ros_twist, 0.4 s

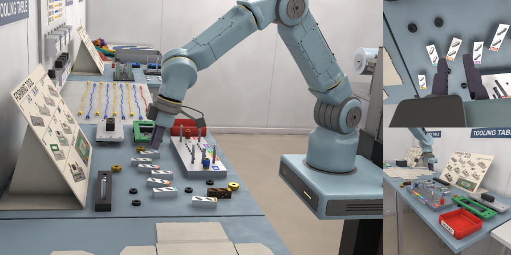R 631 179 123, 25 2 -97, 8 -100 0, 22. Base. Camera 748 1255 480, -18 -94 -27, -98 17 7

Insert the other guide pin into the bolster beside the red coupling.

twist: {linear: {x: 0.188, y: 0.150, z: -0.012}, angular: {x: 0.00, y: -0.10, z: 0.11}}
gripper: {position: 0.022}
cmd_vel: {linear: {x: 0.000, y: 0.000}, angular: {z: 0.000}}
